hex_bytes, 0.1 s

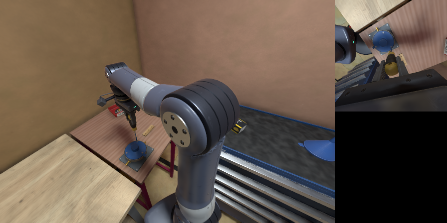R -172 382 400, 0 100 2, -76 -2 65, 31. Base. Camera 612, 0 64 77, 100 0 0

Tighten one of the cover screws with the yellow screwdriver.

8008008007F77F7ACECED800800800
